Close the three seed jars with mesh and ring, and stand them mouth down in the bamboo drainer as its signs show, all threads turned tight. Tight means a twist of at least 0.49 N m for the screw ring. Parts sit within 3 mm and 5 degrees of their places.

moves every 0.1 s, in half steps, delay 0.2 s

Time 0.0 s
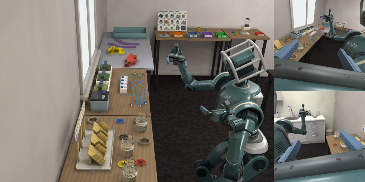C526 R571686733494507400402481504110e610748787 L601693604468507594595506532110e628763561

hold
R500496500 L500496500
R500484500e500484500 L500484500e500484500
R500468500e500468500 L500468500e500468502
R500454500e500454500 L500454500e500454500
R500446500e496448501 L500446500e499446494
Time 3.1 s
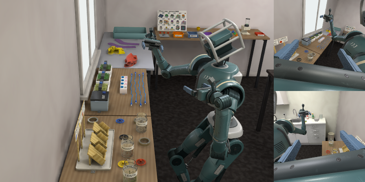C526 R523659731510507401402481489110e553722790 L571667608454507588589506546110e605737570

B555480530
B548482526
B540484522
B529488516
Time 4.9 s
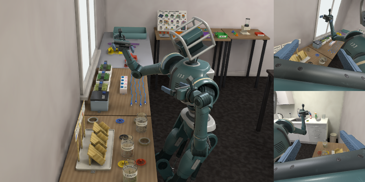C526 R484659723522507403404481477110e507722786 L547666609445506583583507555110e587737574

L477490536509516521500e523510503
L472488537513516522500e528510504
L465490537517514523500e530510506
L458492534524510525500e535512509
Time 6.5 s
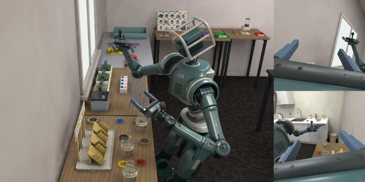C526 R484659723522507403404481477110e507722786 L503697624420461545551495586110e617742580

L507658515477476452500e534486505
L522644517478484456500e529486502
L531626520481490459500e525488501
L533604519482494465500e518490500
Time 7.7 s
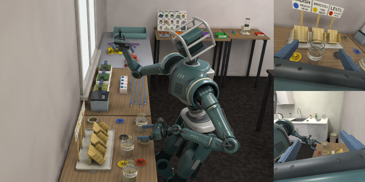C526 R484659723522507403404481477110e507722786 L510753631406524524525500597110e628739582

R500528502502500500460 L497518503
R503558503503502497460 L495538503
R503594505511506493460 L494562501
R501620506520510489460 L494582501
R502630508529516485460 L486588503
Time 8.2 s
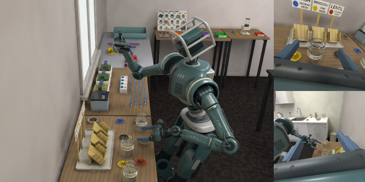C526 R485668724521509403404483478085e513729788 L509758631406524524525500597106e629742586

R502628508535520484463e568532536 L479580505
R500626510539524481500e566522536 L477560505498502500500
R500624510540528479500e563516535 L480540504
R500624510540532479500 L490518502500500500500
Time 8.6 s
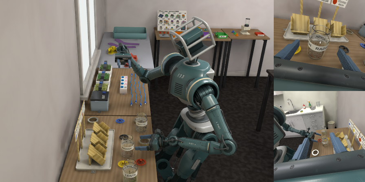C526 R485694725511527404401497488049e528736795 L506776632406524524525500597106e627750594

R500622510539532481500 L498504500
R499622513537534481500
R499620513535536484500
R501620514535538484500e556512510
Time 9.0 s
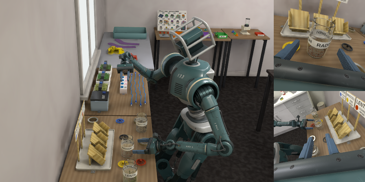C526 R485720727496552415402512513034e541739801 L504779632406524525525500597106e626751595

R501620514534540486500
R499620515532542487500
R499618515530542489500
R499618513531544491500
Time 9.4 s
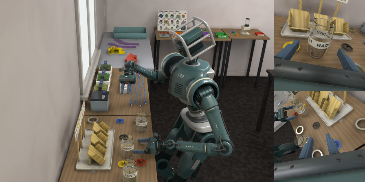C526 R484748731479574436413516547034e552741803 L504779632406524525525500597106e626751595

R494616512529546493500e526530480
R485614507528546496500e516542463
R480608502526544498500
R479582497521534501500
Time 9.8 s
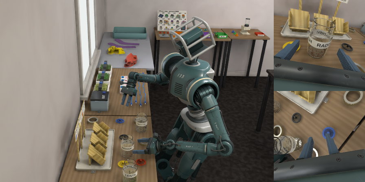C526 R483773733467586461434509575034e558747799 L504779632406524525525500597106e626751595

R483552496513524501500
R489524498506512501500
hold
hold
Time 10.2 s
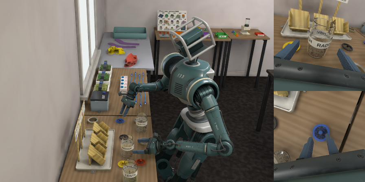C526 R480785732462589476449501586034e557753792 L504779632406524525525500597106e626751595

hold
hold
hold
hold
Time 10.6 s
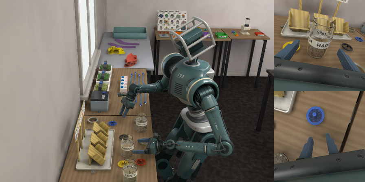C526 R480785732461589477449500586034e557753792 L504779632406524525525500597106e626751595

R486496491 L482514504
R467492479 L467526509
R443486464498500502500 L458528512500498500500
R433486456 L457526510
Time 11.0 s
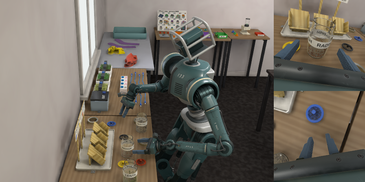C526 R478785731461589477449500586034e554753790 L502781633406524525525500597106e623753596

R445500463499500504500 L457522510
R464518477 L461520509500500498460
R483518489 L471514507
R495508497 L480510504500500500500
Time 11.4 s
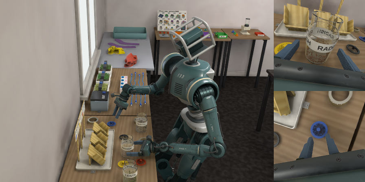C526 R466784723460588476449500586034e544756782 L493786635406524524525500597104e614758599

L490504502
hold
hold
R493512497
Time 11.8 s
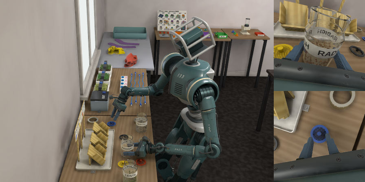C526 R465786722459588476449500586034e544756781 L490788636406524524525500597076e612759600

R488526492
R486532491
R488526492498502500476
R490520494
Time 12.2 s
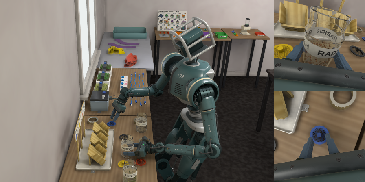C526 R463789721459588476449500586034e543757780 L490788636406524524525500597076e612759600

R495514495500500500500
R498506498
hold
hold
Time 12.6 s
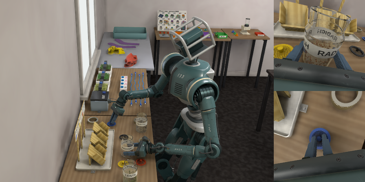C526 R461793720459588476449500586012e543757778 L490788636406524524525500597076e612759600

hold
R502478500
R505450493e488498494
R513424466500498500500
R528416434500492500500
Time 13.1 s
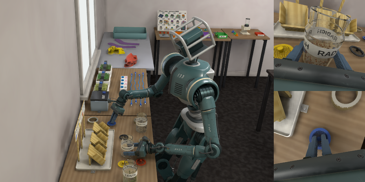C526 R462788720459588476449500586012e542757778 L490788636406524524525500597076e612759600

R543424408502482498500
R552440394502474498500e445492457
R554452385502466498500e431476466
R556454385502462498500e421464467
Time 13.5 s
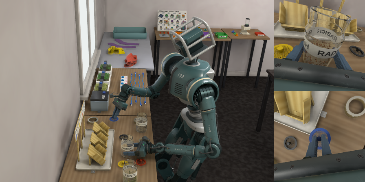C526 R470773703463589472440500580012e533757770 L490788636406524524525500597076e612759600

R556454387502460498500e426464453
R558452386500460498500e429464442
R558452386500460498500e440468427
R556454387498460498500
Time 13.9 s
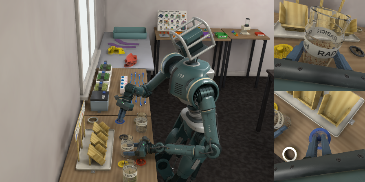C526 R481763679472589464420499560012e518749761 L490788636406524524525500597076e612759600

R556454383496458499500
R552458388496460501500
R537478408496468501500
R518500434496478501500
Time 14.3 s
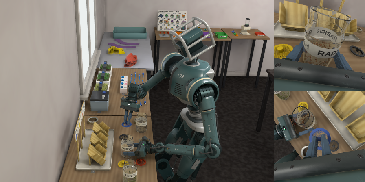C526 R493754655484589457406500535012e510744742 L490788636406524524525500597076e612759600

R505506466
R501502487498496500500
hold
hold
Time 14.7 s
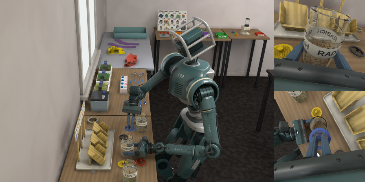C526 R495754646488588454403500525012e509742736 L490788636406524524525500597076e612759600

R494506483
R490512463e506500470
R489516451
R489520451498500500500
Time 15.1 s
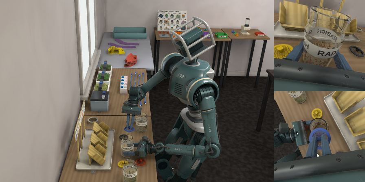C526 R494755642488588454403500525012e509742733 L490788636406524524525500597076e612759600

R490524465
R496530484
R499526496
R500520500500500500522
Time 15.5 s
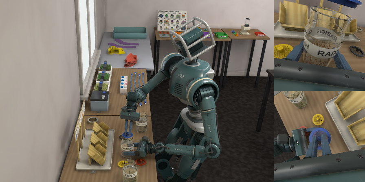C526 R492761635488588453403500525012e510742728 L490788636406524524525500597076e612759600

R500512500
R500506500
hold
hold
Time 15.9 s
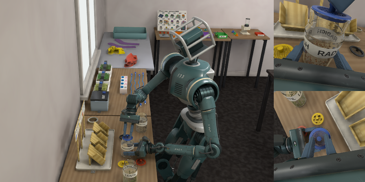C526 R492763635488588454403500525034e511743729 L490788636406524524525500597076e612759600

hold
R503482512
R510464526500500500540
R529466549505494503540
R552484566510484506540
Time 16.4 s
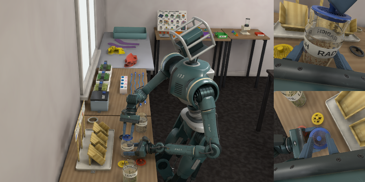C526 R493760636488588453403500525034e510743730 L490788636406524524525500597076e612759600

R566504573519466510540
R570516572528450514540e476480540
R569528568534440515532e472472531
R564540565534436515500e471466527
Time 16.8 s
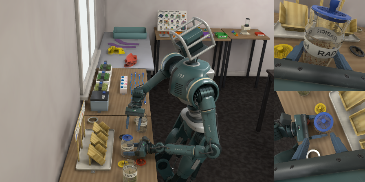C526 R504758650490591460401493508068e508742739 L490788636406524524525500597076e612759600

R554560556533434511500e474468520
R541576544532434507500
R526588531533434503500
R517588521531436499500
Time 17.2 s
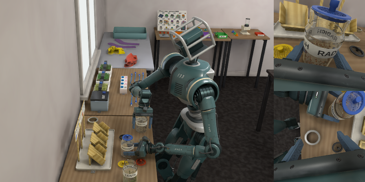C526 R516768662494598479409487461096e503736743 L490788636406524524525500597076e612759600

R509572512522450497500
R506550507516464496500
R501526504508480498500
hold
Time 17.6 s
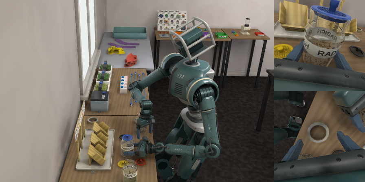C526 R519784666500600497432498427096e503736740 L490788636406524524525500597076e612759600

hold
hold
hold
R502516500
R502532500
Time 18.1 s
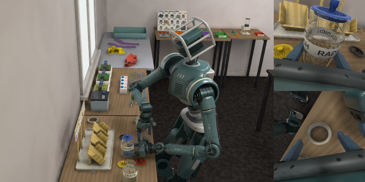C526 R519786666500600500436500423096e503736740 L490788636406524524525500597076e612759600

R502540498
R500534498500500500466
R500526500
R498516500
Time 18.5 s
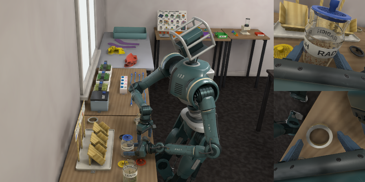C526 R519793666500600500436500423095e504738740 L490788636406524524525500597076e612759600

R500508500
hold
hold
R500480500
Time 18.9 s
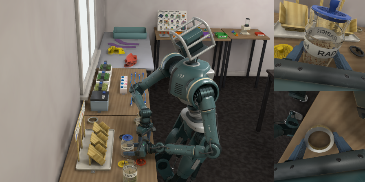C526 R519795666500600500436500423072e505738740 L490788636406524524525500597076e612759600

R500452498
R495416495500492500500
R494394493502482500500e475460481
R491386490500458500500e466440477
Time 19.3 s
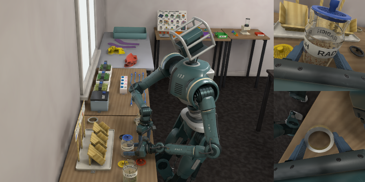C526 R519789666500600499437500423072e502735739 L490788636406524524525500597076e612759600

R489390488500436500500e457414475
R486400485500422500500e461408474
R483406477500414500500e467400473
R472416467500412500500e478410468
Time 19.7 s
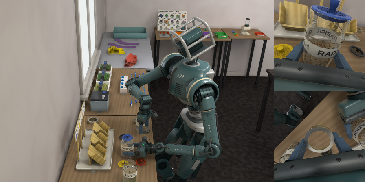C526 R517766664500600500467500406072e495719734 L490788636406524524525500597076e612759600

R459430454500414500500
R450458442500414500500
R441486431500414500500
R439514430500414500500
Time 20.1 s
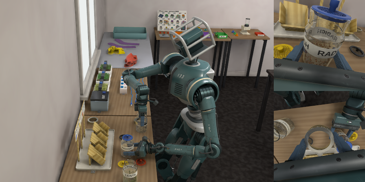C526 R510750656500600500528500404072e492704727 L490788636406524524525500597076e612759600

R445530437498416500500
R462540457498430500500
R479540478498450502500
R492528492500474502500
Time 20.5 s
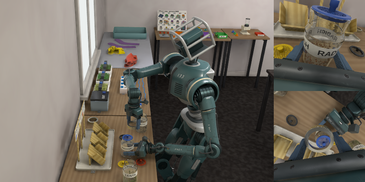C526 R499753642501600500578500437072e495702717 L490788636406524524525500597076e612759600

hold
hold
hold
hold
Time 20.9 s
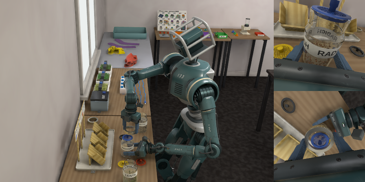C526 R497757640500600500587500451072e496703715 L490788636406524524525500597076e612759600

R489504486
R477510472
R477520472498500500500
R485526481
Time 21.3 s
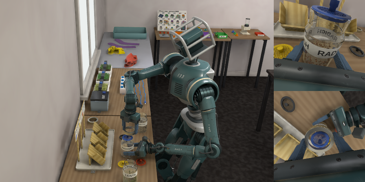C526 R495758638500600501587500450072e497703713 L490788636406524524525500597076e612759600

R491528490
R499526496
R502524500
R500520500500504500500
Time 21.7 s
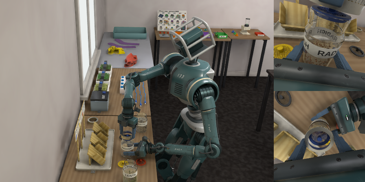C526 R493763635500600500587500450072e499706710 L490788636406524524525500597076e612759600

R498512500500524500500
R500506500500550500500
R502502500500582500500
R502502500500604500500e504516501
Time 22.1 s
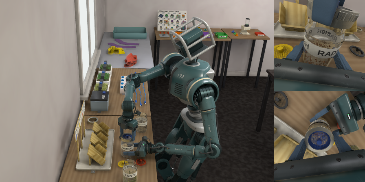C526 R493766635500600500572500431072e499707710 L490788636406524524525500597076e612759600

R500502500500612500500
R500502500500614498500
R500502500500616500500
R500502500500616500500
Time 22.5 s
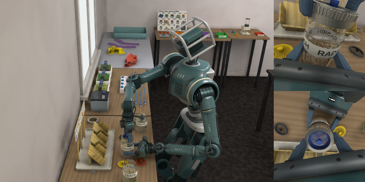C526 R493766635500600500511500401072e500710710 L490788636406524524525500597076e612759600

R500502500500616500500
R500502500500616500500
R500502500500616500500e506520501
R500502500500616500500
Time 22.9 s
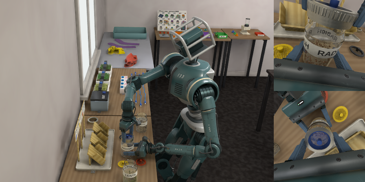C526 R493766635500600500434500425072e500712710 L490788636406524524525500597076e612759600

R500502500500616500500
R500502500500616500500
R500502500500614500500
R500502500502614500500
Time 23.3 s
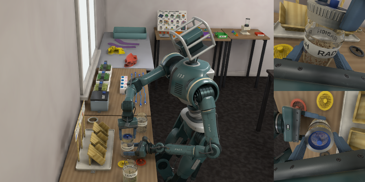C526 R493767635500600499400500509072e502715710 L490788636406524524525500597076e612759600

R500502500502616500500e511520495
R500502500502616500500
R500502502500616500500
R500502502502612500500
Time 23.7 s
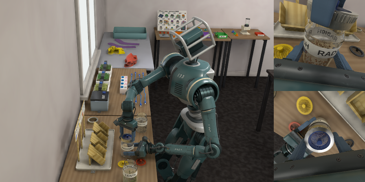C526 R493767635500600499432501573072e503719709 L490788636406524524525500597076e612759600

R500502502502596500500
R500502500502572500516
R500502500502540500500
hold
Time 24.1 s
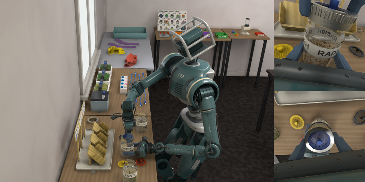C526 R493767635500600499493501600072e505722709 L490788636406524524525500597076e612759600

hold
hold
hold
R500498500500496500500
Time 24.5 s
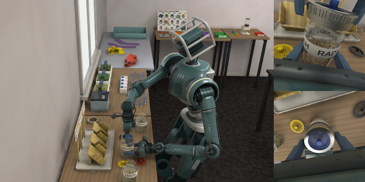C526 R493767635500600500499500600088e505722709 L490788636406524524525500597076e612759600

R500498500500476500500
R500500500500452500500e498498502
R500500500500424500500
R502500500500404498500
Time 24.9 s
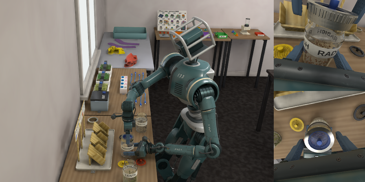C526 R493767635500600500482500598088e505721709 L490788636406524524525500597076e612759600

R500498500498394498500
R500500500498392500500
R500500500500392500500
R502498500500392500500
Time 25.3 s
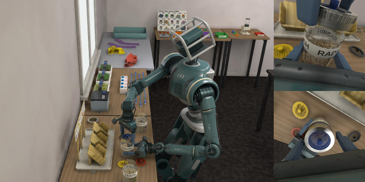C526 R493767635500600500421500562088e503718710 L490788636406524524525500597076e612759600

R500498500500392500500e496490501
R500500500498392500500
R500500500500392498500
R500500500500392500500
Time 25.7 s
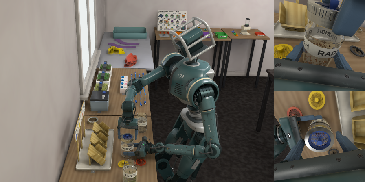C526 R493767635500600500401500489088e502715710 L490788636406524524525500597076e612759600

R500500500500392500500
R500500500500392500500
R500498500500392500500
R500498500498392500500
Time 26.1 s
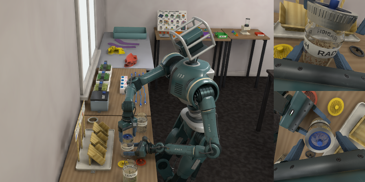C526 R493767635500600500445500417088e500712710 L490788636406524524525500597076e612759600

R500500502500392498500e497494505
R498500502500392500500
R500500500500392500500
R500498500500394500500
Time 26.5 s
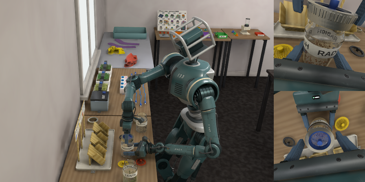C526 R493767635500600500510500400088e500710710 L490788636406524524525500597076e612759600

R500500500500412500500
R500500500500434500500
R500500500500462500500
hold
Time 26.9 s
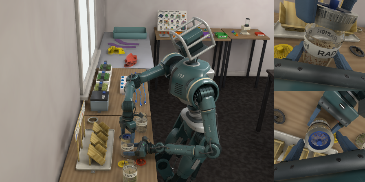C526 R493767635500600500567500426088e499708710 L490788636406524524525500597076e612759600

hold
R500500500500500500474
hold
hold
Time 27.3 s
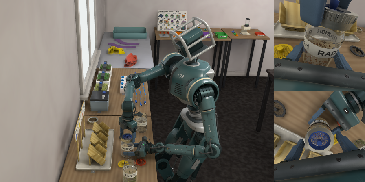C526 R493767635500600500572500430088e499708710 L490788636406524524525500597076e612759600

hold
hold
hold
R500500500500504500500
